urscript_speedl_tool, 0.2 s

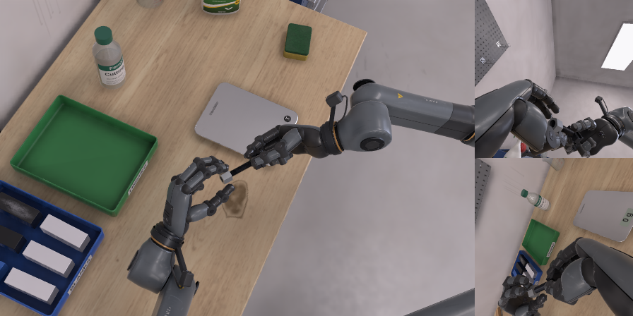R 110 966 478, -83 15 -54, -31 68 67, 7, tips 17 37 123, 25 61 124, 6 61 124, -14 43 57. L 48 970 434, 83 0 56, 34 80 -50, 35, tips 17 -21 124, 26 -72 125, 6 -73 125, -13 -40 61. Camera 1223, 7 89 44, 100 -8 0

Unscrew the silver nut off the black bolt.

speedl(in_tool([0.004, 0.008, -0.001, 0.25, -0.22, 2.04]), a=5) # right
rq_move(254) # right
set_thumb([0.000, 0.000, 0.000]) # right
set_index([0.000, 0.000, 0.000]) # right
set_middle([0.000, 0.000, 0.000]) # right
set_ring([0.000, 0.000, 0.000]) # right
speedl(in_tool([0.000, 0.000, 0.000, 0.02, 0.00, 2.04]), a=5) # left
rq_move(160) # left
set_thumb([0.000, 0.000, 0.000]) # left
set_index([0.000, 0.000, 0.000]) # left
set_middle([0.000, 0.000, 0.000]) # left
set_ring([0.001, -0.001, 0.008]) # left
